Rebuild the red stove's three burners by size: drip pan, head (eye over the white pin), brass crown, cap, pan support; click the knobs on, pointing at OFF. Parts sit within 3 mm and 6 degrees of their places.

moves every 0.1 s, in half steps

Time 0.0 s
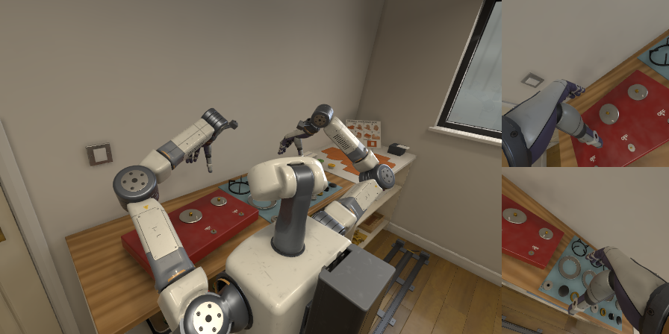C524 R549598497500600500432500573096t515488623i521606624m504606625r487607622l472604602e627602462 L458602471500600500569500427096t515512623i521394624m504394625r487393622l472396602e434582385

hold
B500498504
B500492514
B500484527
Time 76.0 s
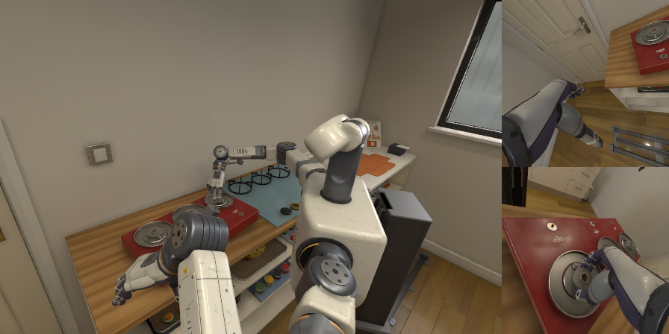C524 R470665510499600500489500401041t515518624i524574625m507573625r490543557l478542552e549608531 L460615338500600500598500478096t515512623i521394624m504394625r487393622l472396602e511600260

Rt500498500i500501500m500501500
Rt500496500i500503500m500504500
R500496500t500495500i500505500m500506500
R507480502t500483500i500519500m500517500r500500502l500499501
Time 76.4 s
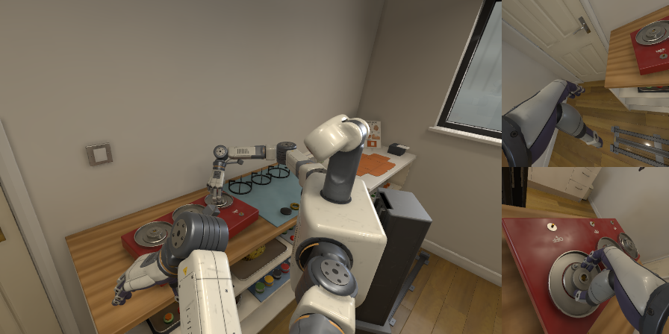C524 R470664510500600500489500401050t515513624i524578626m507578625r490543557l478542552e549608531 L460615338500600500598500478096t515512623i521394624m504394625r487393622l472396602e511600260

R521464504t500486500m500516500r500497504l501497503
R551460510500498500500i500512500r500498506l500499503
R582466517l500499502
R601480522500498500500r500500504l500500502
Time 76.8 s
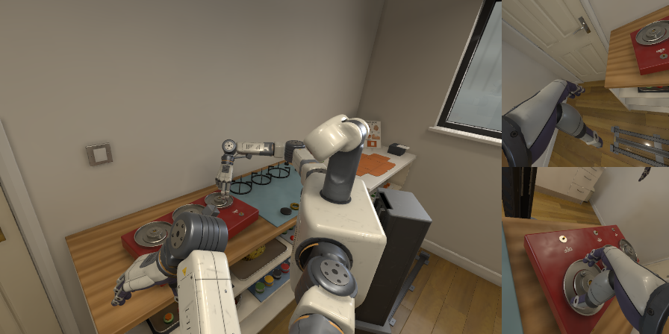C524 R483657513499600501490501401078t515500624i524593626m507593625r490540563l478540555e560606533 L460615338500600500598500478096t515512623i521394624m504394625r487393622l472396602e511600260

R610492523500496500500
R610500523t500501500r500500502l501500502
R610502523499498498500r500500502
R610502523499498498500l500500502
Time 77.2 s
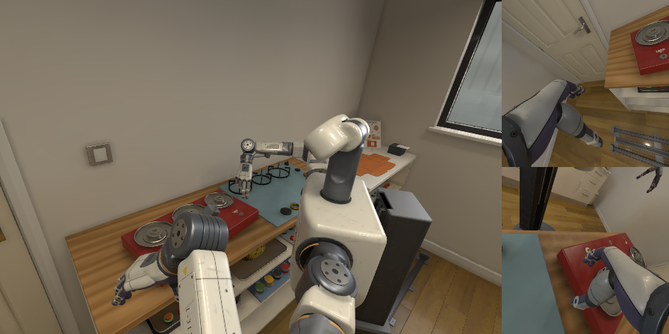C524 R506657517499600501492501400077t515501624i524593626m507593625r490540566l479539557e582605532 L460615338500600500598500478096t515512623i521394624m504394625r487393622l472396602e511600260

R611502522499496498500l500500502e598498479 Le499500498
R613502523e596502473
R610502523499498498500
R610502523
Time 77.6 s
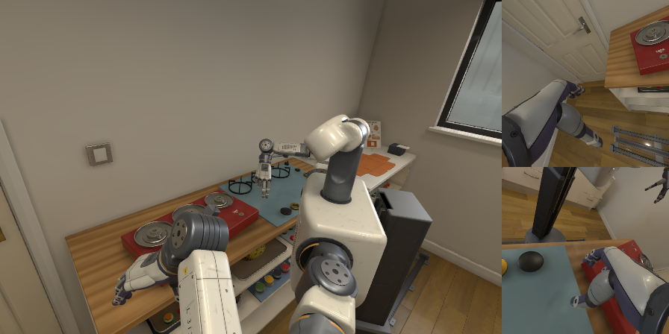C524 R530657522499600500494500400077t515501624i524593626m507593625r490540566l478539559e603604526 L460615338500600500598500478096t515512623i521394624m504394625r487393622l472396602e511600260

R610502523500498497500
R608502524500496500500e575496456
R608504524500496500500e574502452
R607514523
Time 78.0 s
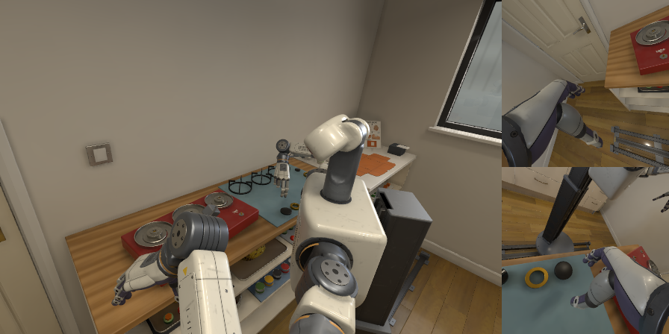C524 R553658527499600500496500400077t515501624i524593626m507593625r490540566l478539559e620604516 L460615338500600500598500478096t515512623i521394624m504394625r487393622l472396602e511600260

R603528521500498497500
R588552517
R564572513499498498500
R535570508l500500501
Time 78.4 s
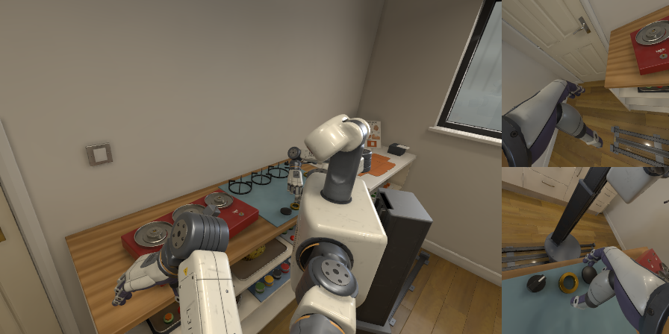C524 R570670530500600500497500400077t515501624i524593626m507593625r490540566l478539559e629603509 L460615338500600500598500478096t515512623i521394624m504394625r487393622l472396602e511599260

R512554503e500512503
R501530502
hold
hold
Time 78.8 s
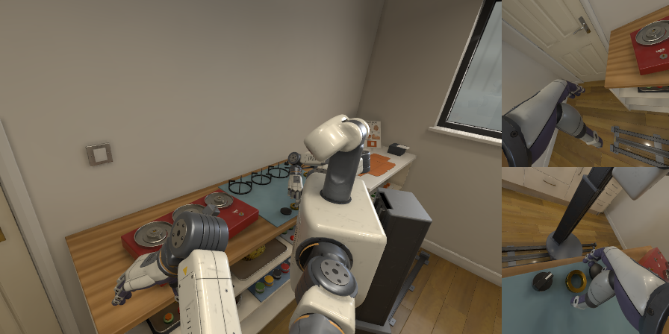C524 R571675530500600500497500400077t515501624i524593626m507593625r490540566l478539560e629605509 L460615338500600500598500478096t515512623i521394624m504394625r487393622l472396602e511600260

hold
R498520501t500512500i500490500m500488500
R497536502
R498536501t500511500i500491499m500488500
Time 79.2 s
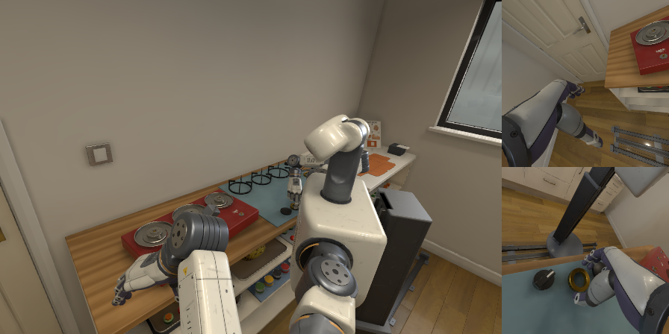C524 R571680530500600500497500400058t515511625i524584626m507583625r490540566l478539560e628605510 L460615338500600500598500478096t515512623i521394624m504394625r487393622l472396602e511600260

R500526500t500508500i500491500
R500514500t500503500i500495500m500495500
Rt500502500i500495500m500499500
Rt500507499i499497499m500495499r500500499l501500499
Rt501525495i499489498m499488497r500500497l501500498
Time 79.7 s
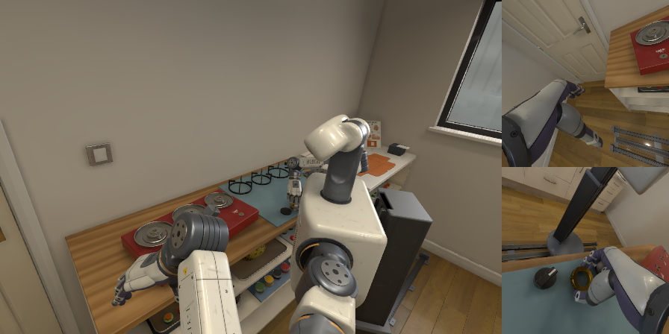C524 R571682530500600500497500400050t515514625i524579626m507579625r490540566l478539560e627606511 L460615338500600500598500478096t515512623i521394624m504394625r487393622l472396602e511600260

Rt503540488i498481496m499480494l501500497
Rt504542486i498479496m499479493r500500497
Rt504540487i498478495m500478493r500500497l500500497
Rt503535490i498481497m500481495r500500497
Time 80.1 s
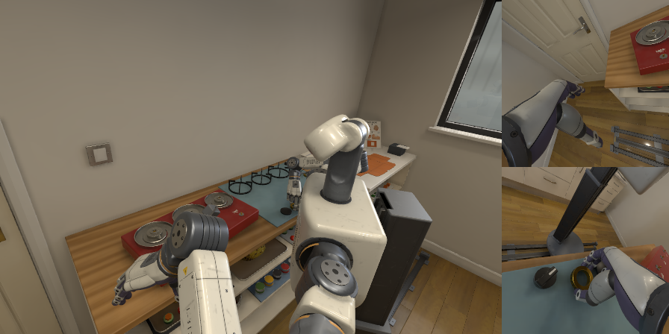C524 R571682531500600500497500400046t515517624i524578625m506577625r490540563l479539556e627606511 L460615338500600500598500478096t515512623i521394624m504394625r487393622l472396602e511600260

Rt502528493i498485497m500485496r500500497l500500498
Rt501520496i499489498m500489497r500500497l501501498
Rt500511499i499494500m500493499l501501498
Rt500502500i500498500m500497500r500501497l500501498
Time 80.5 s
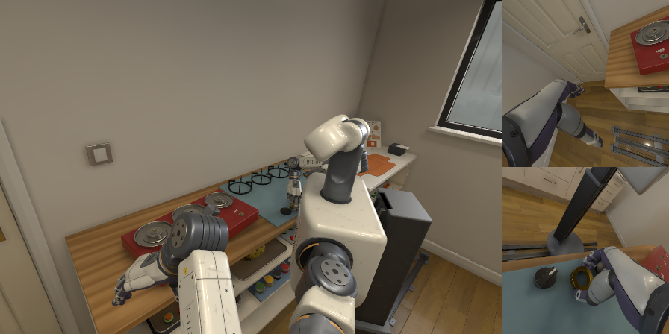C524 R571682531500600500497500400048t515515625i524578625m506577625r491540559l479540553e627606511 L460615338500600500598500478096t515512623i521394624m504394625r487393622l472396602e511600260

R500498500t500501500i500499500m500498500r499501499
R499480498r499501501l500500501
R493456495t500508499i500497500m500496499r500500504l500499503
R476432486t501517497i499493499m500492498r500500503
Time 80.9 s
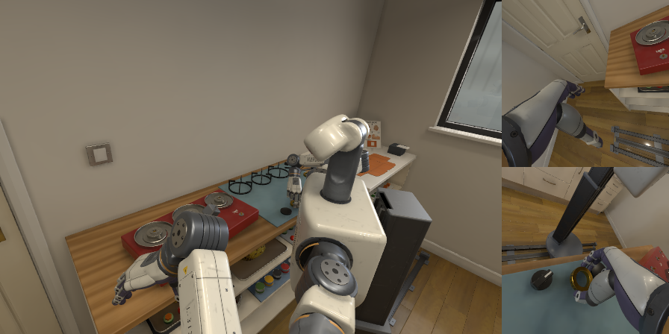C524 R569676530500600500497500400049t515514624i524578626m506578626r490541560l479540555e628605510 L460615338500600500598500478096t515512623i521394624m504394625r487393622l472396602e511600260

R457422475t502528494i498488498m500487496r500501500l500500501
R433434464500502500500t502533492i498484497m499484495r500501498l500501498e486502514
R414454453t502529493i498485497m499485496r500501497l501501498e471510528
R405474448500502500500t502526495i499487498m500487497l501501498
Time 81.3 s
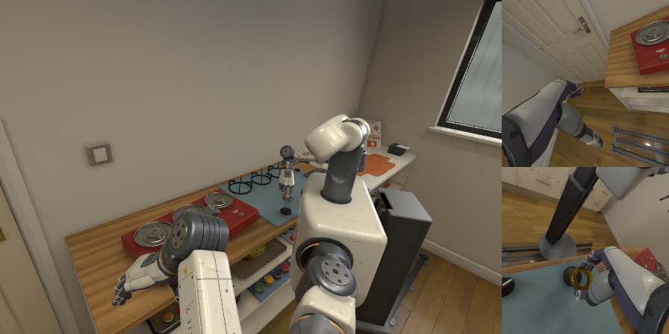C524 R555664522500600500496500400046t515516624i524577625m506577625r490542559l479541553e625605512 L460615338500600500598500478096t515512623i521394624m504394625r487393622l472396602e511599260

R403488444500502500500t502522496i499489498m500489497r500501497l500501498
R399492442500504500500t501518497i499491499m500491498
R401492443t501513498i499494499m500493498l500501498
R403492444t500510499i499495500m500495499
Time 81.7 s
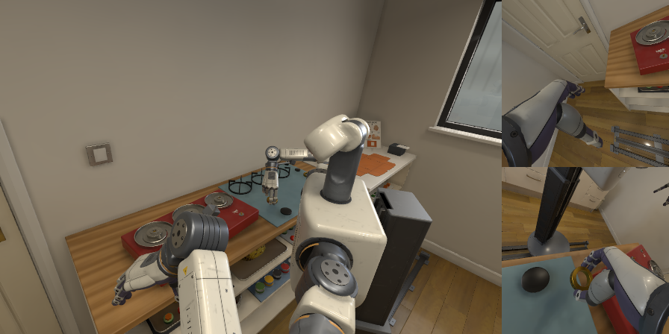C524 R533662510501600501494501400047t515515624i524578625m506577625r490542556l478542551e612605522 L460615338500600500598500478096t515512623i521394624m504394625r487393622l472396602e511600260

R400492444498502501500t500508499i500496499
R401492446498504501500t500511499i500495500
R400490444t501516498i500493499m500492498
R403492444t501520497i499491499m500490498
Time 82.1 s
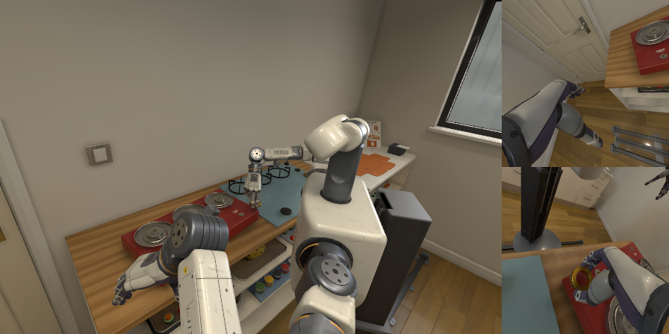C524 R512660498501600500493500400047t515515624i524578626m506577625r490542556l478542551e592605530 L460615338500600500598500478096t515512623i521394624m504394625r487393622l472396602e511600260

R403492444501502502500
R401492443501504502500t501518497m500491498
R400490444t500517497i499492499
R401490446498502501500t500515498i499493499m500492498e392494499 Le500502500
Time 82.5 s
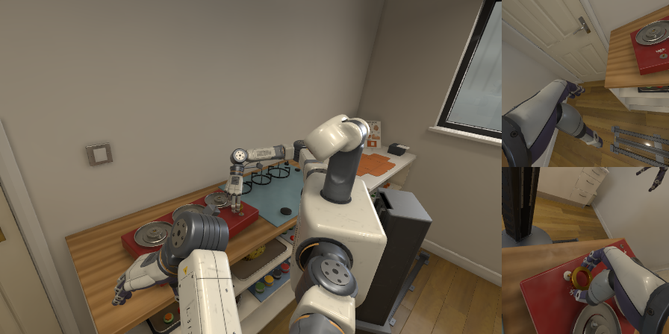C524 R491659486501600500491500400047t515515624i524577626m506577626r490542556l478542551e570606533 L460615338500600500598500478096t515512623i521394624m504394625r487393622l472396602e511600260

R403492444498504501500t500514498m500493498 Le506496498
R403492444r499501499
R403492444t501513498
R403490444501502502500t501514498
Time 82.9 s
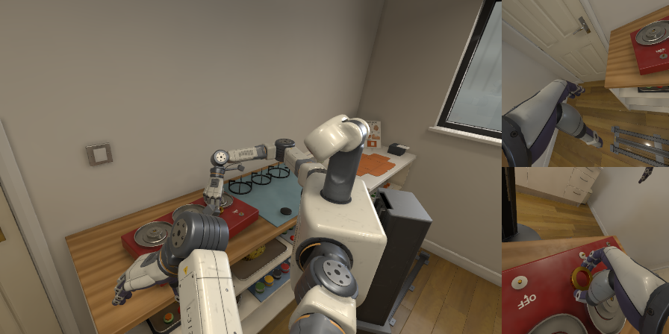C524 R470657474501600500489500401047t515515624i524577625m506577625r490543556l478542551e546605530 L460615338500600500598500478096t515512623i521394624m504394625r487393622l472396602e511599260

R403492444e402490463
R403492444500504503500t501517497i499492499m500492498
R403490444
R401490443500502500500
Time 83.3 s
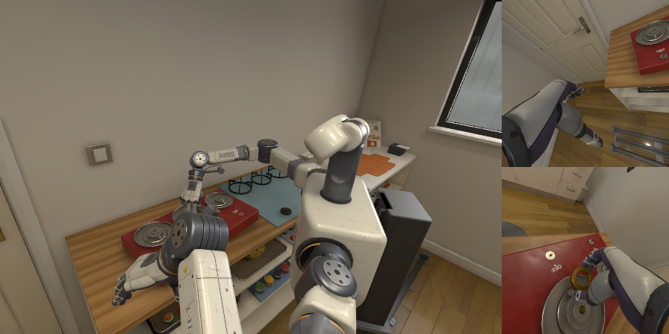C524 R449655463500600500487500401047t515515624i524577625m506577625r490543556l478542551e525603521 L460615338500600500598500478096t515512623i521394624m504394625r487393622l472396602e511599260

R403492444500502500500
R401492443e417496428
R404492446501504502500e420496421
R412492450e427494417
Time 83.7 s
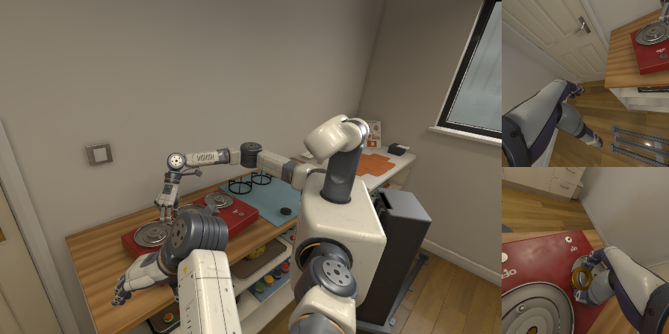C524 R428654451501600500485500401047t515515624i524577625m506577625r490543556l478542551e506603505 L460615338500600500598500478096t515512623i521394624m504394625r487393622l472396602e511599260

R421496455
R436500464
R451504473498502501500
R472510487
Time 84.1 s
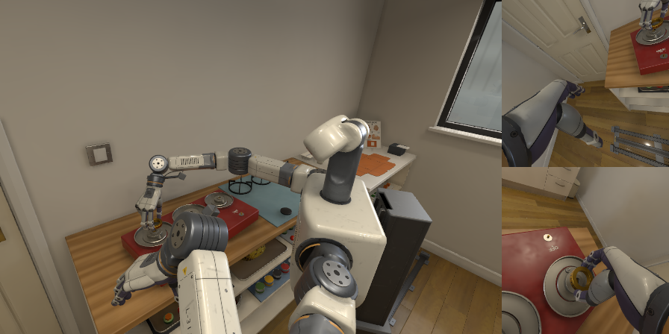C524 R416654444501600500484500401047t515515624i524577625m506577625r490543556l478542551e495604489 L460615338500600500598500478096t515512623i521394624m504394625r487393622l472396602e511599260

R490518497
R500520500
R501516502
R500508500
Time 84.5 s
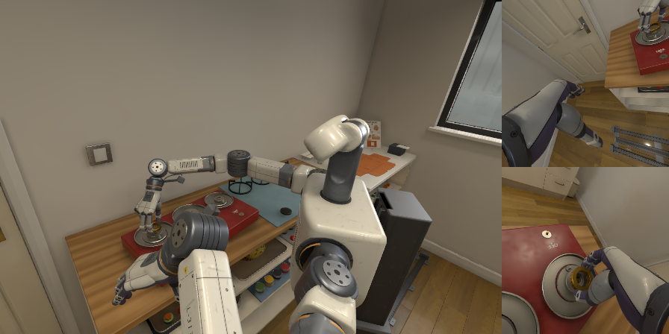C524 R415658444500600500484500401047t515515624i524577625m506577625r490543556l478542551e494606488 L460615338500600500598500478096t515512623i521394624m504394625r487393622l472396602e511599260

hold
hold
hold
R500502500
R500506500
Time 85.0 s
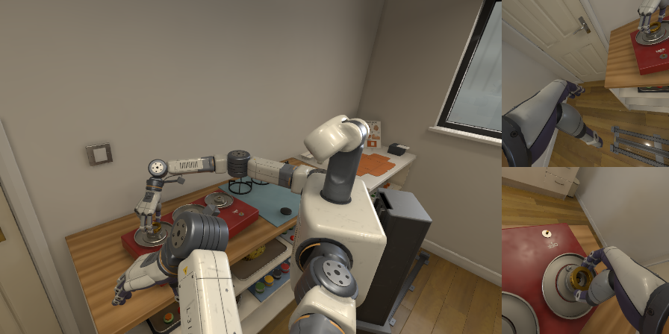C524 R415658444500600500484500401047t515515624i524577625m506577625r490543556l478542551e494607488 L460615338500600500598500478096t515512623i521394624m504394625r487393622l472396602e511599260

R500508500
R500510500
R502512499
R502514499
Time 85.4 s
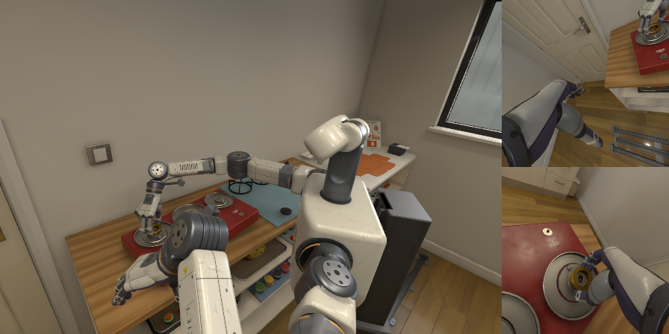C524 R415661443500600500484500401047t515515624i524577625m506577625r490543556l478542551e494608488 L460615338500600500598500478096t515512623i521394624m504394625r487393622l472396602e511599260

R500508500
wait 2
Rt500513498i499494499m500493498
Rt500504500i500498500m500498500
Rt500499500i500501500m500501500
R501496502t500497500i500503500m500503500
R507480505t500495500i500505500m500505500
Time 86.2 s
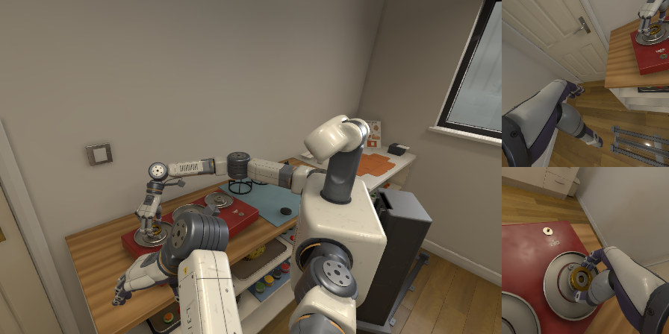C524 R415661444500600500484500401051t515513624i524579626m506579625r490543556l478542551e494608488 L460615338500600500598500478096t515512623i521394624m504394625r487393622l472396602e511599260

R517464512t500491500i500510500m500511500r500498504l500498503e514474527
R545460528t500493500i500508500m500508500r500499504l501497505
R575468543500502500500t500496500i500505500r500498507l501497505
R592482555r500500504l501499505
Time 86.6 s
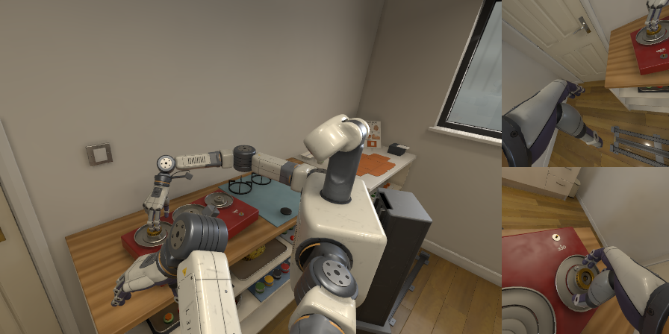C524 R424654449500600500483500401068t515505624i524588626m506588625r490541560l479539555e501604500 L460615337500600500598500478096t515512623i521394624m504394625r487393622l472396602e511599260

R596494557500502500500e582492591
R597500558499502498500r500500502l500500503e588490583
R599502557499502498500r500500502
R597502556499502498500r500500502
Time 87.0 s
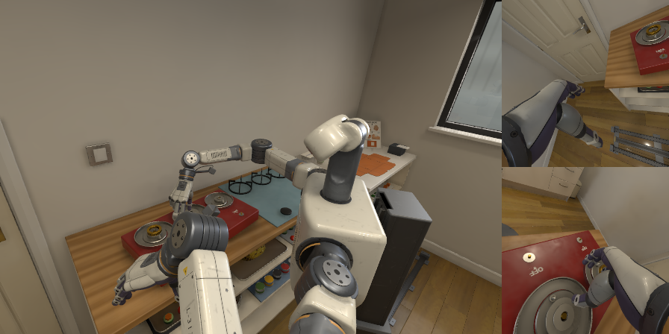C524 R445653461500600500482500402068t515505624i524588626m506588625r490541564l478539559e520602518 L460615338500600500598500478096t515512623i521394624m504394625r487393622l472396602e511599260

R597502558r500500502
R597504558500502497500
R597504558r500499501
R597504558500502500500e606498534
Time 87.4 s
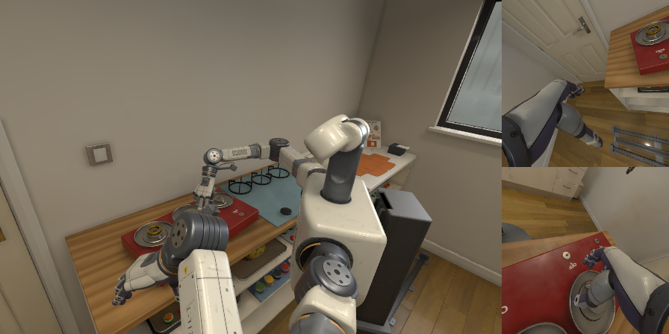C524 R466654473500600500480500402068t515505624i524588626m506588625r490541566l478539559e542604529 L460615338500600500598500478096t515512623i521394624m504394625r487393622l472396602e511599260

R597504558500502500500
R597502556
R596502557499502498500
R596502557
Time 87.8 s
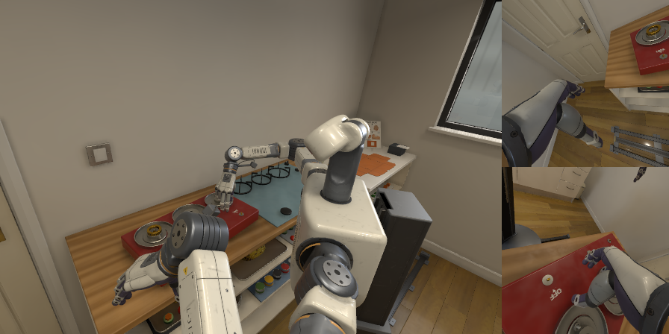C524 R487655485500600500479499402068t515505624i524588626m506588625r490540566l478539559e566604533 L460615338500600500598500478096t515512623i521394624m504394625r487393622l472396602e511599260

R597504558500502497500
R597504558502502499500
R597502558
R596502557500502500500
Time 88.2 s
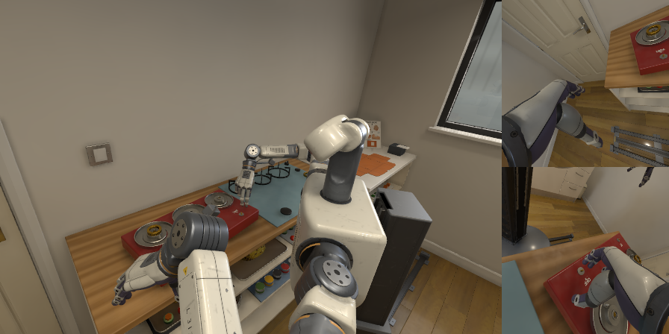C524 R507655497499600500477500403068t515505624i524588626m506588625r490540566l478539559e590605531 L460615338500600500598500478096t515512623i521394624m504394625r487393622l472396602e511599260

R597502558e600508465
R597504558500502497500e593510463
R596504557500502497500e587508459
R597504558500502497500e582504456
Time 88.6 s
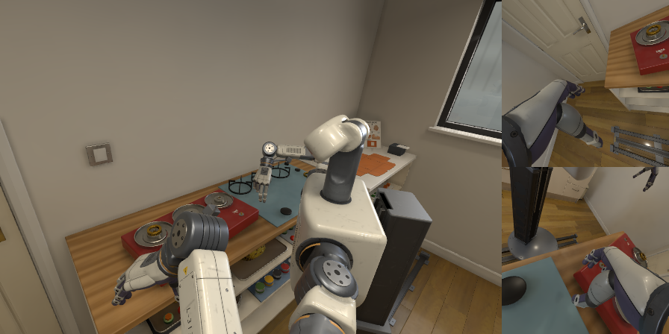C524 R528656509500600500476500403068t515505624i524588626m506588625r490540566l478539559e610607523 L460615338500600500598500478096t515512623i521394624m504394625r487393622l472396602e511599260

R597502558e572502456
R597502558500502500500e564502455
R597502558500504500500e557502455
R594502558e549500459
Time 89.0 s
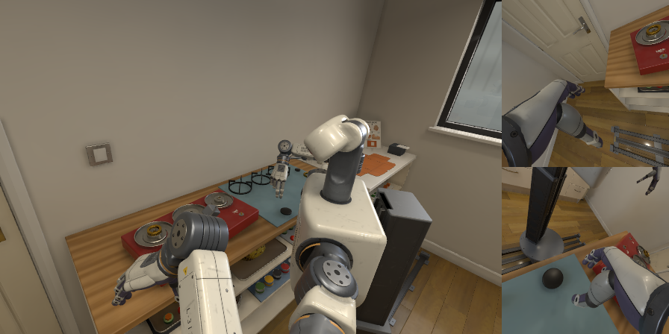C524 R549656522499600499474499404068t515505624i524588626m506588625r490540566l478539559e624607513 L460615338500600500598500478096t515512623i521394624m504394625r487393622l472396602e511599260

R597504558e540498463
R597504558500502497500e534484468
R597506558e526456472
R593510557502502499500e516448482 Le502500499
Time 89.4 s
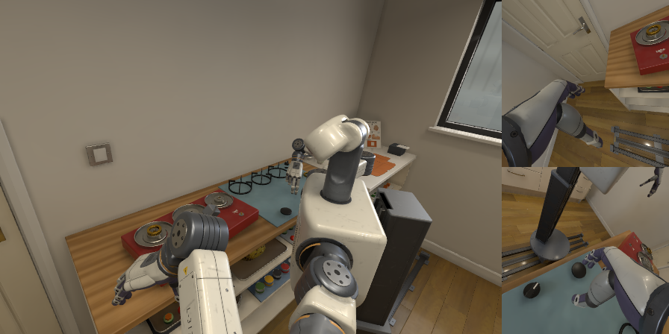C524 R570657534500600499472499404068t515505624i524588626m506588625r490540566l478539559e632603505 L460615338500600500598500478096t515512623i521394624m504394625r487393622l472396602e511599260

R585516553502502499500e507458489
R560524537e499468498
R536530523e495486504
R515520509t500501500e498496501
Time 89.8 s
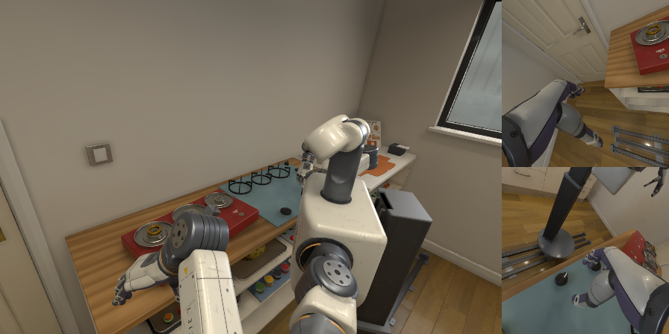C524 R584662542500600499471499404068t515505624i524588626m506588625r490540566l478539559e633597504 L460615338500600500598500478096t515512623i521394624m504394625r487393622l472396602e511599260

hold
hold
R500500500
hold
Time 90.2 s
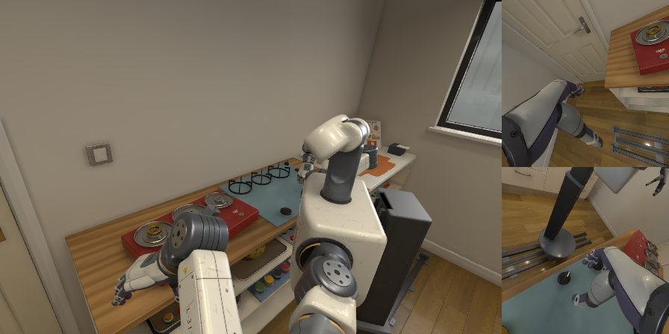C524 R584663542500600500471500404067t515506624i524588626m506588625r490540566l478539559e633597504 L460615338500600500598500478096t515512623i521394624m504394625r487393622l472396602e511599260

B495493500
B487482500
B479469500
B473459501
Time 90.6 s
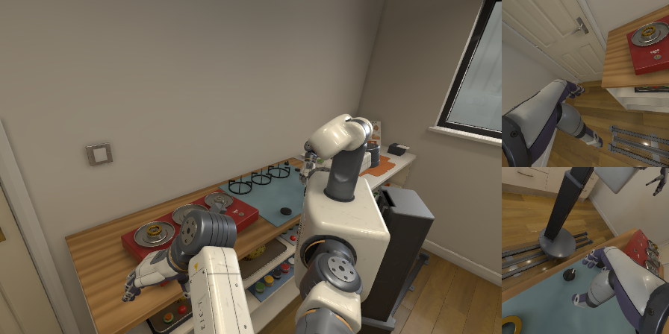C524 R590662547501600500472501404067t515506624i524588626m506588625r490540566l478539559e639597510 L465616342501600501598500478096t515512623i521394624m504394625r487393622l472396602e517599266

B469455501
B468454501
B471458500
B477466500
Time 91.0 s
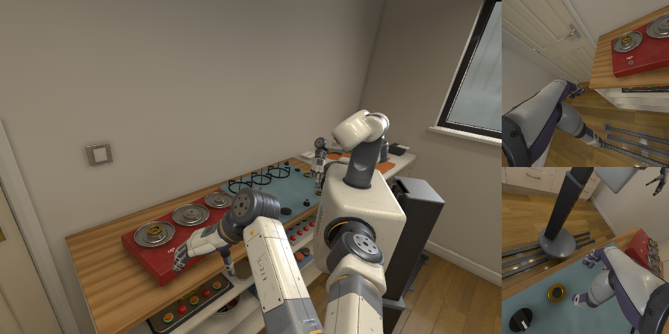C524 R608663565500600500472500404067t515506624i524588626m506588625r490540566l478539559e656597526 L484615360500600500598500479096t515512623i521394624m504394625r487393622l472396602e535599282

B484476500
B492489500
hold
hold
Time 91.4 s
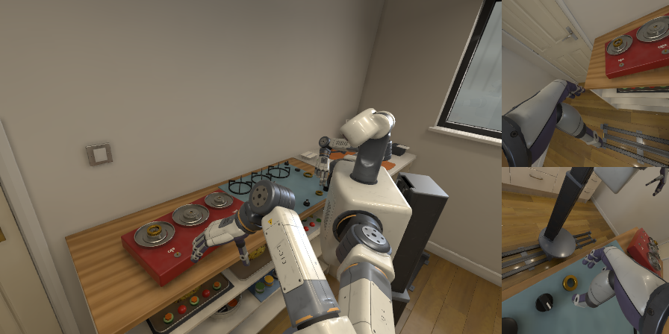C524 R614663570500600499472499404067t515506624i524588626m506588625r490540566l478539559e662597532 L490615366500600500598500479096t515512623i521394624m504394625r487393622l472396602e541599287

hold
hold
hold
hold
